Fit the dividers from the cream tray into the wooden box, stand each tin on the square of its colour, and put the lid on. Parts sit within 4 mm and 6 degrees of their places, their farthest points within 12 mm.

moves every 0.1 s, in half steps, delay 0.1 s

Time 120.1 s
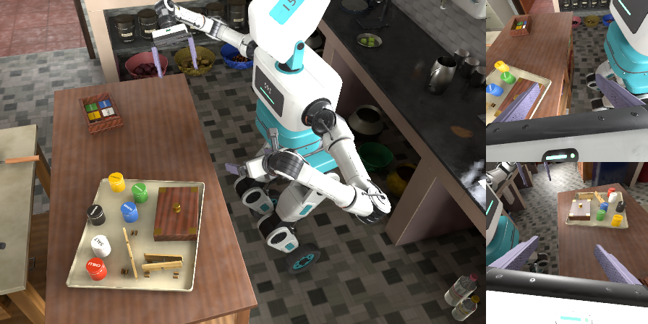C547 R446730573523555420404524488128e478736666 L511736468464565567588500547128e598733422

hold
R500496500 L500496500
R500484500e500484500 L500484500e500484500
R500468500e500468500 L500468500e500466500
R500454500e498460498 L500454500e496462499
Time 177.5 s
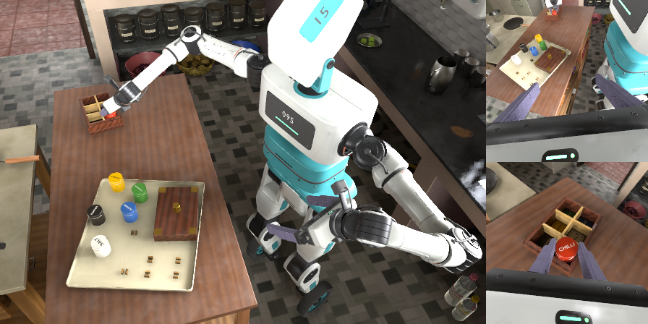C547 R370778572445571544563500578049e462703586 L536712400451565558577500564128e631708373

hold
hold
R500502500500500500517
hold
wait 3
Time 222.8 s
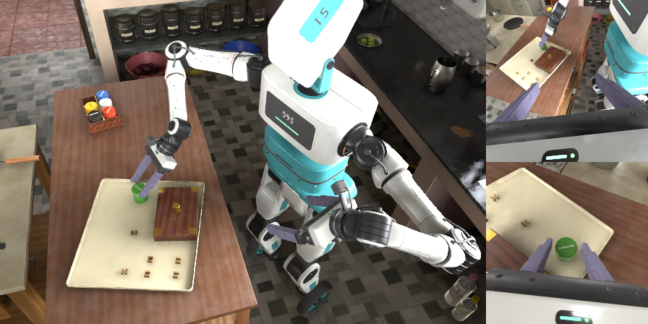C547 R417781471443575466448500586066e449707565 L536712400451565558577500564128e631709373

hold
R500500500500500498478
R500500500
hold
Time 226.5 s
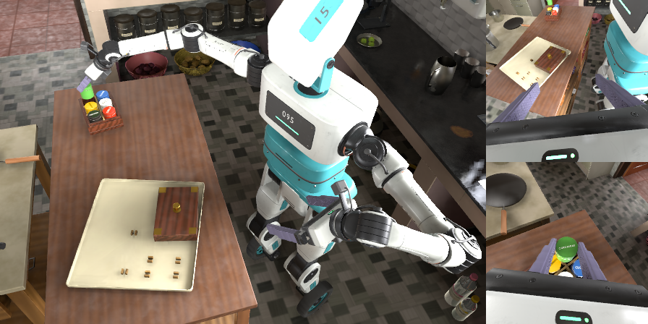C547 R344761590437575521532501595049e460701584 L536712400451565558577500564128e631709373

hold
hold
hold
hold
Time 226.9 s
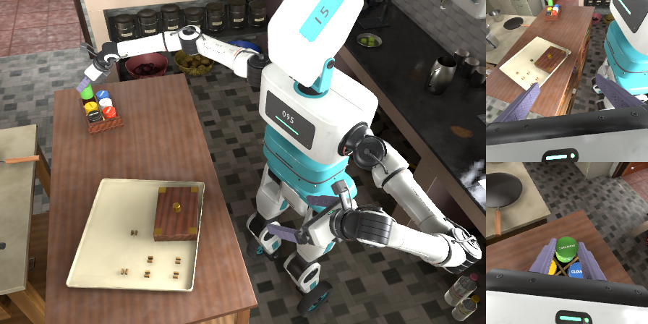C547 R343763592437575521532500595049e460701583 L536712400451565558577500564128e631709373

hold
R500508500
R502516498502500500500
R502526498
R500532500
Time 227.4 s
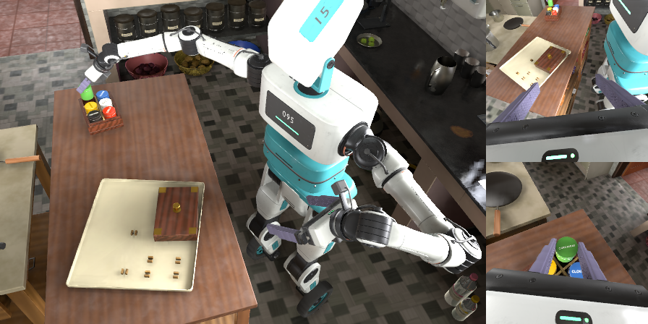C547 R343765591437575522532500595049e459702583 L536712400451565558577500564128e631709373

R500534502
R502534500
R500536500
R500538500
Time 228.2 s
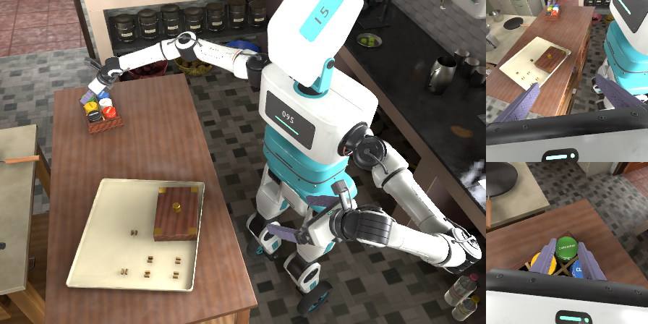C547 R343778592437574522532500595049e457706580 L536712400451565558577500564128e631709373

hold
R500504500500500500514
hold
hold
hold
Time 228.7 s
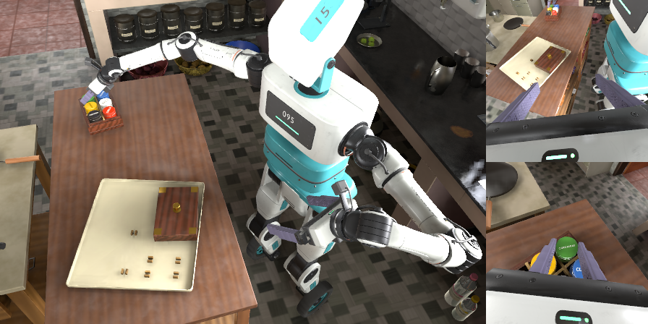C547 R343778592437574522532500595059e457706580 L536712400451565558577500564128e631709373

hold
hold
R502486500
R502464500
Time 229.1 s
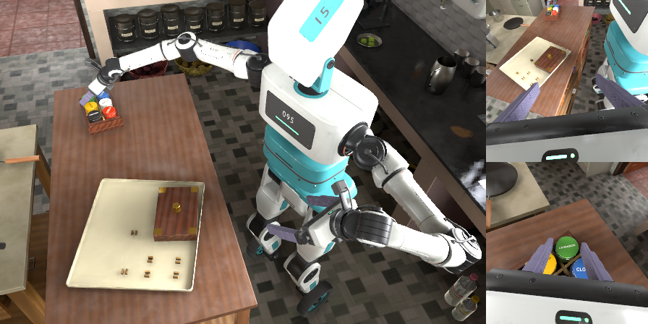C547 R343778591437575522532500595063e458706580 L536712400451565558577500564128e631709373

R513450485500500498500
R535450457
R553460435500498498500
R563480424500496498500
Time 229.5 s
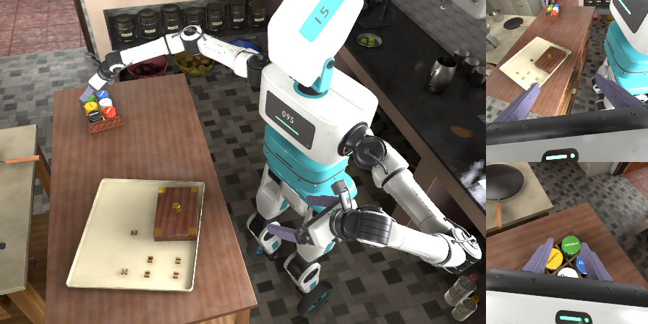C547 R350767583438575521532499595063e463702588 L536712400451565558577500564128e631709373

R568494419500496498500
R568500419500496498500
R568502419497496497500
R569504416497496497500
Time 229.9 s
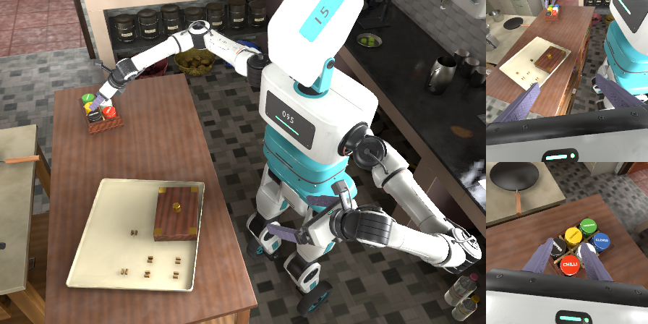C547 R365766565438576519529500596063e468701593 L536712400451565558577500564128e631709373

R569504416499496496500
R570504418
R569504416499496496500
R569504416499496496500
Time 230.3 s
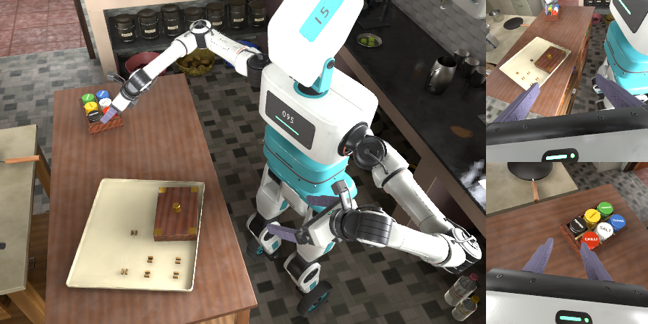C547 R380767547438577517526500597063e468701593 L536712400451565558577500564128e631709373

R568504419499496496500
R568502419499496496500
R568500419499496496500e470496468 Le500500498
R568502419499496496500e466492461
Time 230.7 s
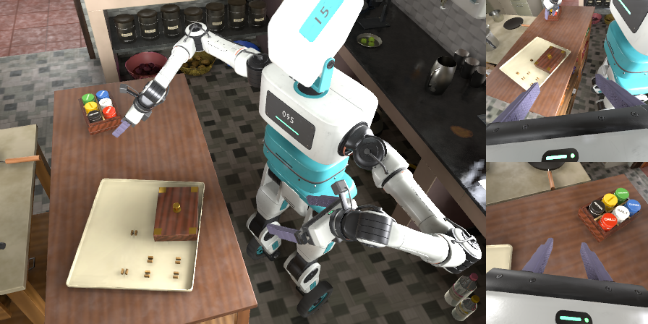C547 R396767529440578515523500597063e463701588 L536712400451565558577500564128e631709373

R565500417
R570502418499496496500
R568502419
R568502419499496496500
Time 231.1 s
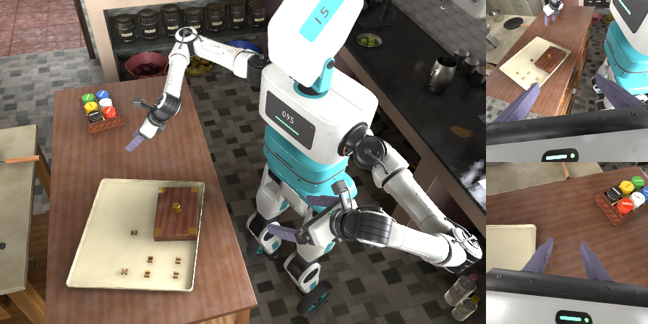C547 R411767510440579513521500598063e455701576 L536712400451565558577500564128e631708373

R567500417499496496500e459496421
R568500419500496498500e463496412
R568500419500496498500e468500407
R568502419499496496500
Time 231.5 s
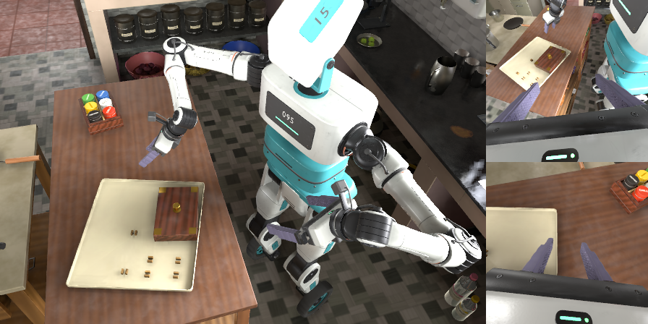C547 R426767492441580511518500598063e446701557 L536712400451565558577500564128e631709373

R568502419499496496500
R568502419e488502394
R568500419500496498500e495482390
R568500419499494496500e508460390
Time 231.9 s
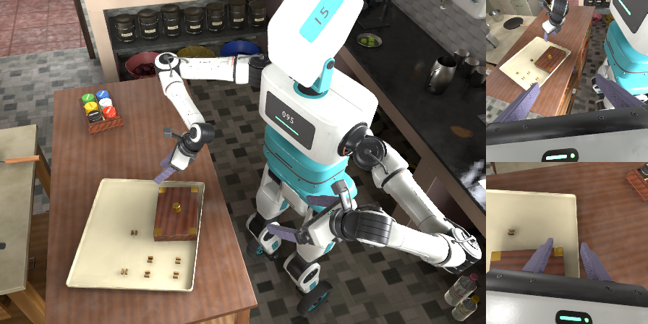C547 R439767476442581509516500599063e444702539 L536712400451565558577500564128e631709373

R568502419e519450385
R566504419500496498500e526466391
R555508428e528478409
R539516446e524490435
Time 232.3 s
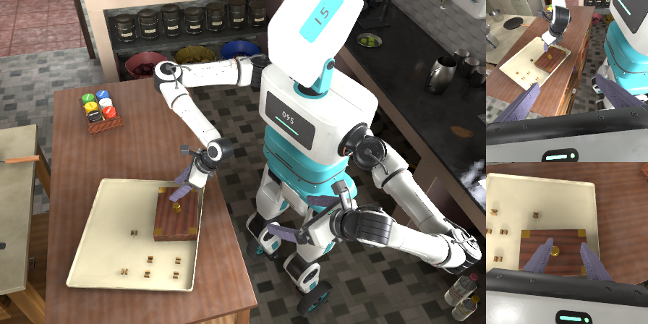C547 R455768457443582507512500599063e449693509 L536712400451565558577500564128e631709373

R521514466e514498464
R508508488
hold
hold
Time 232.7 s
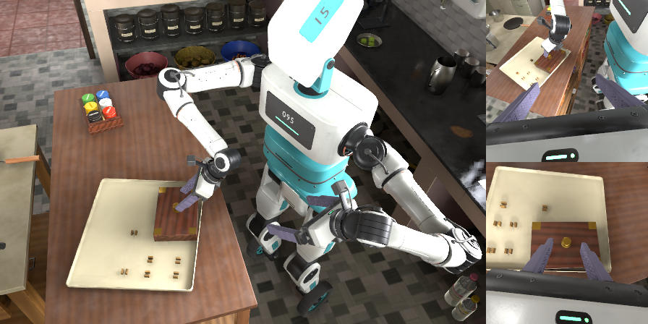C547 R458770452443582507512500599063e451693504 L536712400451565558577500564128e631708373

R500500500
R496508499500500498483
R488520501
R482532502
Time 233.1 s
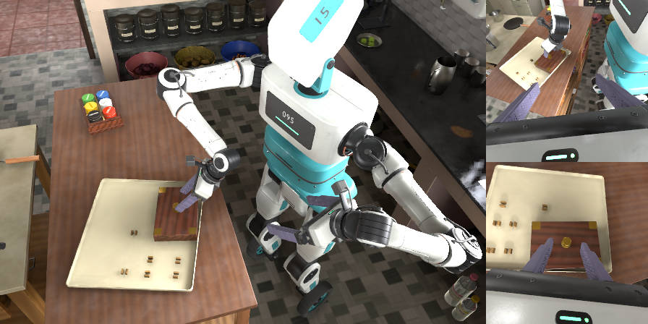C547 R456772452444583507512500599063e451694505 L536712400451565558577500564128e631708373

R478538503
R478536503
R482528502
R490518500
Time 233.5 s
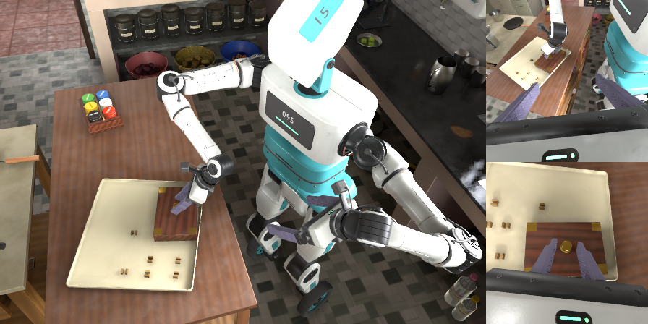C547 R452780453444583507512500599046e450698506 L536712400451565558577500564128e631708373

R496508501
hold
hold
R500500500500498500460
R500500500500500500460
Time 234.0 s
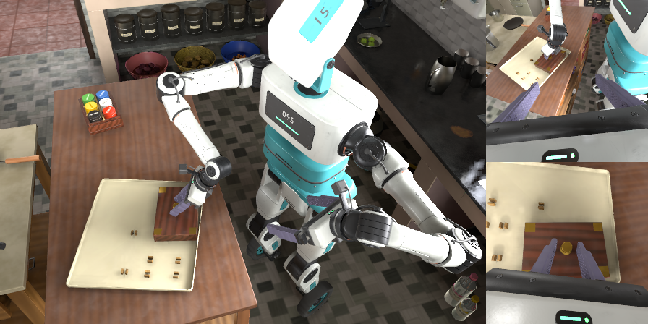C547 R451781453444583507512500599046e450698507 L536712400451565558577500564128e631708373

R500500500500500500460
R500500500
R500500500500500500475
hold
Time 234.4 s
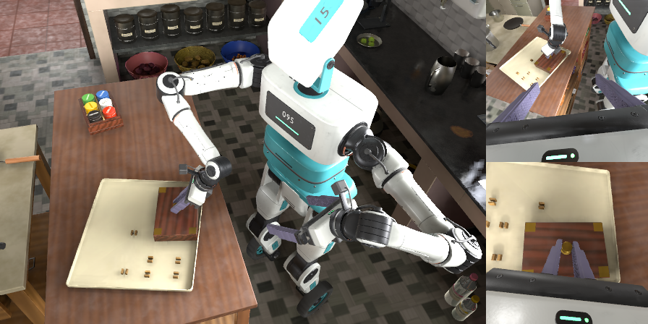C547 R451781453444583507512500599023e450698507 L536712400451565558577500564128e631708373

R500496500
R500478500
R498452500
R495426505500498500500
R489408515500496500500e494444534
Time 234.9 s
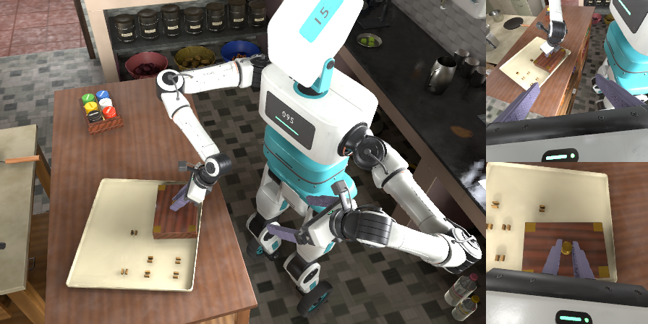C547 R451774453444583507512500599023e449693509 L536712400451565558577500564128e631708373

R472414537500494502500e488444562
R456432559500494502500e484458590
R443462575500494500500e484478610
R437484582500494500500
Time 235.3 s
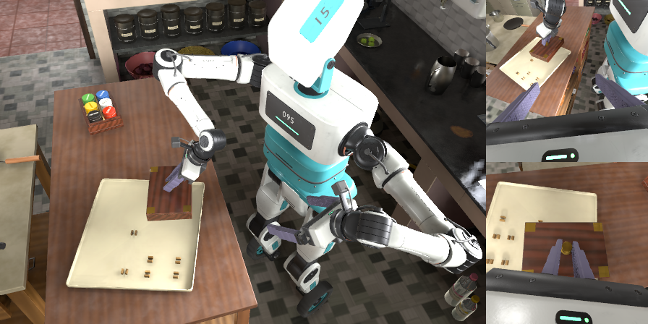C547 R445758461443582504507500600023e447685522 L536712400451565558577500564128e631708373

R436496587502494500500
R438498586502492500500
R438500586500492502500
R436500587500494502500e530520620
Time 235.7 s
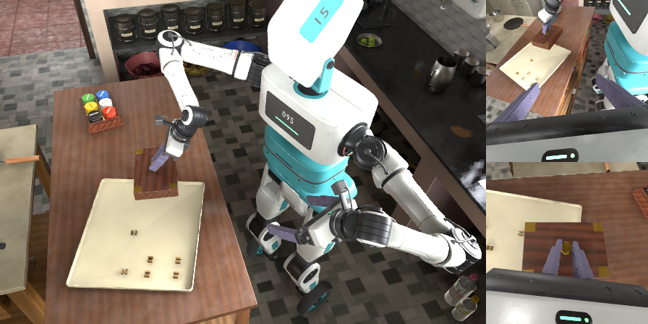C547 R430756482444583500500500600023e447687557 L536712400451565558577500564128e631709373

R436500587500494500500e540522614
R435498585500494500500e547528608
R436498587500494502500e552532593
R436498587502492502500
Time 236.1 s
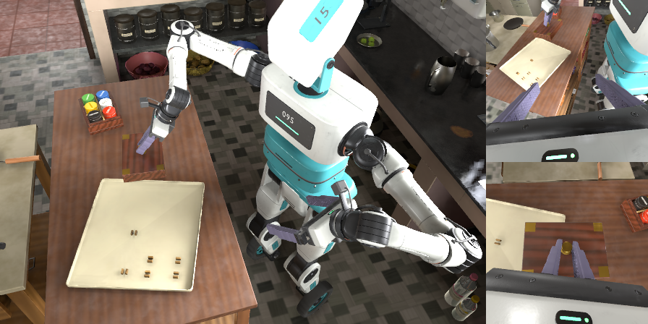C547 R415756501444583497495501600023e458693581 L536712400451565558577500564128e632708373

R437500584502492500500
R435498585500494500500
R436500587500494502500
R436498587500492502500e546526541
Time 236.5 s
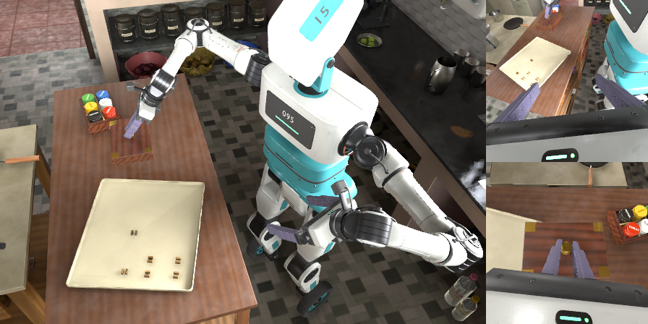C547 R401756521444583494489500599023e470700595 L536712400451565558577500564128e632708373

R438498586500492502500e540524530
R435498585500492502500e532520521
R435498585500492500500e520512514
R438498586500492500500e512508508
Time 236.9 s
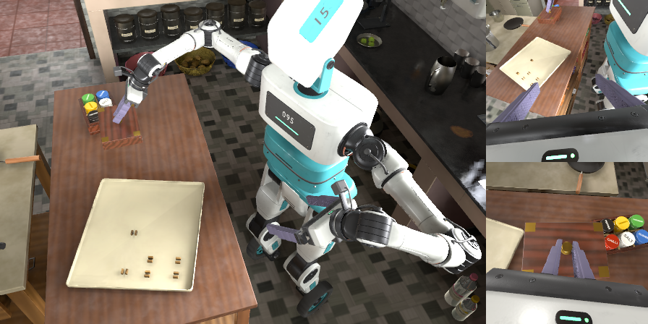C547 R386756540445583490483501599023e477704600 L536712400451565558577500564128e631709373

R438500586502494502500e505504503
R436498587502494502500e497502497
R435498585502492502500e488494492
R435500585500492502500
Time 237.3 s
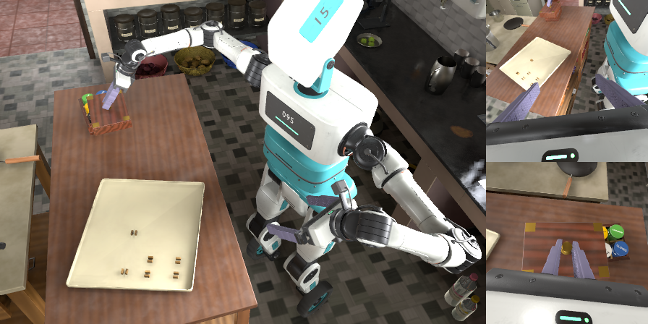C547 R372756559446583487477501597023e476704599 L536712400451565558577500564128e631708373

R437508584500494502500
R440512579502494502500
R455522562
R472526537502498502500
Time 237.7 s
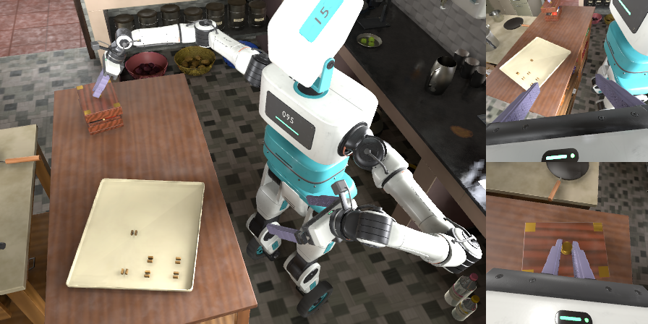C547 R360758575446583484473501596023e471701595 L536712400451565558577500564128e631708373

R488518517
R497504505
hold
R500498498
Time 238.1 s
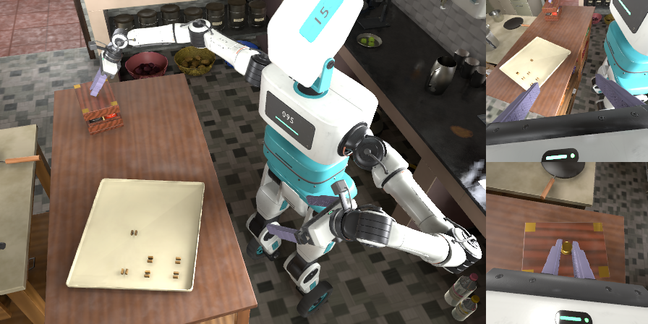C547 R356762581446582484472500596023e468700592 L536712400451565558577500564128e631708373

hold
R500500500
R502506502
R502516502
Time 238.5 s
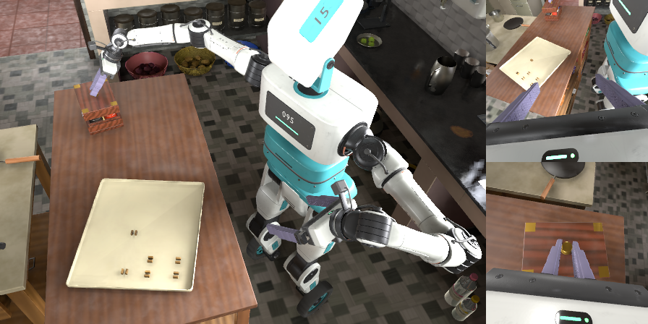C547 R356762580446582484472500596023e467700592 L536712400451565558577500564128e631708373

R502526502
R500530500
R500526500
R502518500
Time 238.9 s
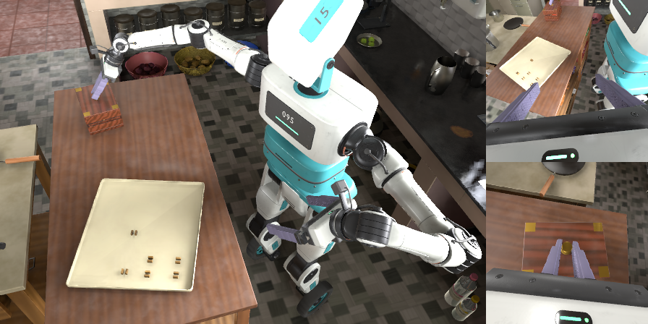C547 R356768581446582484472500596023e467700592 L536712400451565558577500564128e631708373

R502516500
R500516500
R500510500
hold
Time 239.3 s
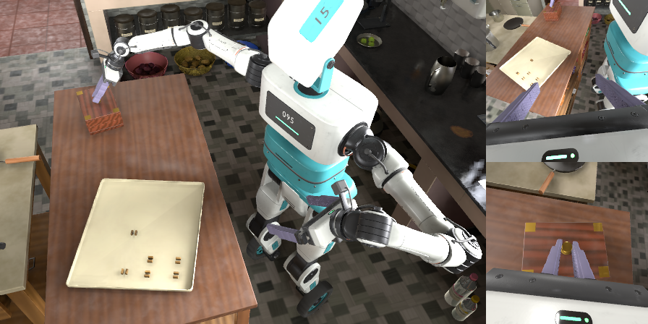C547 R356771581445582484472500596023e466700591 L536712400451565558577500564128e631708373

hold
R500510502502500498540
R500510502502500498540
R500510502502500500540
R500510502502500500540
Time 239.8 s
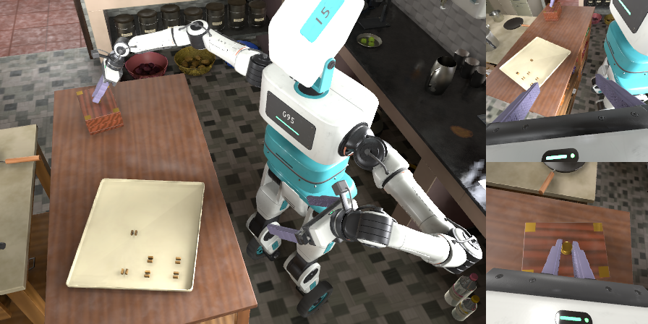C547 R356771581445582484472500596023e467700591 L536712400451565558577500564128e631708373

R500510502502500498540
R500510502502500498540
R500502500500500500528
hold
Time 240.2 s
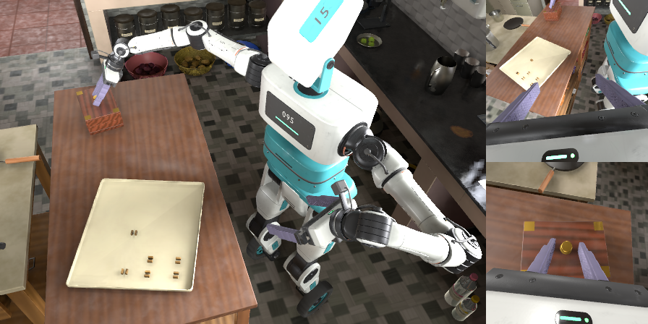C547 R356772581446583484472500596063e466700591 L536712400451565558577500564128e631709373

R500500500
hold
hold
hold
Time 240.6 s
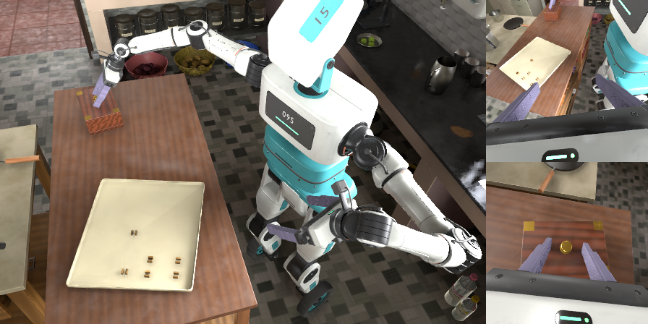C547 R356772581446582484472500596070e466700591 L536712400451565558577500564128e631709373

R502490502
R507472503
R516454498
R530436495
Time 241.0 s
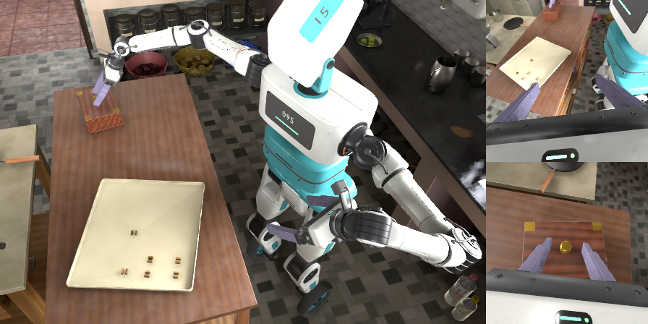C547 R357769581446583484472500596070e468700592 L536712400451565558577500564128e631708373

R545430490
R560438484e549528536
R567446479e551530534
R566448477e547530526
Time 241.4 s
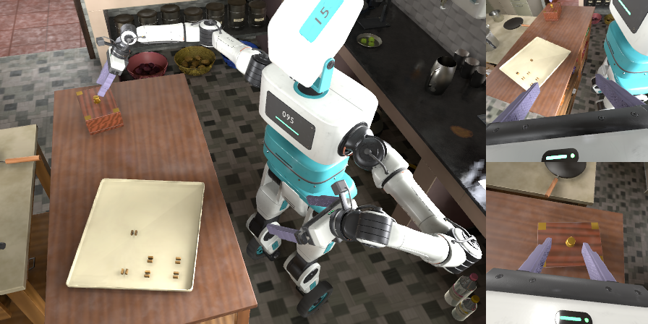C547 R366755579445582485472499596070e477704600 L536712400451565558577500564128e631709373

R559456478
R543468482500498498500
R526484490
R511496495
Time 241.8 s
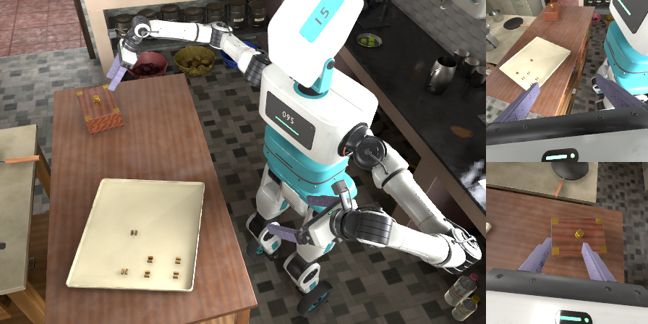C547 R380745574445582485472499596070e486709605 L536712400451565558577500564128e631709373

hold
hold
hold
hold
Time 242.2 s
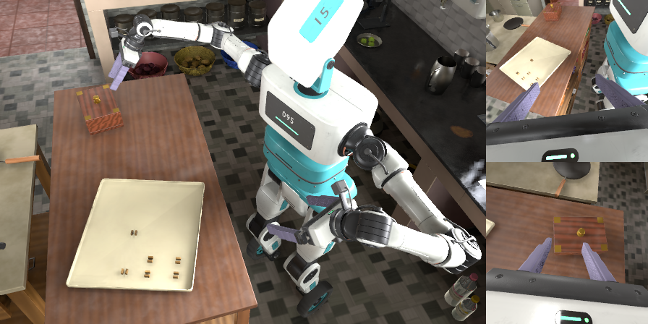C547 R380744574446583484471500596070e486709605 L536712400451565558577500564128e631709373

hold
hold
hold
hold
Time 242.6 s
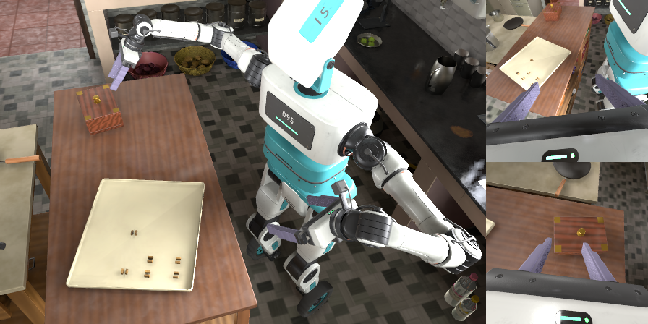C547 R380744574446583484471500596070e486709605 L536712400451565558577500564128e631709373

hold
hold
hold
hold
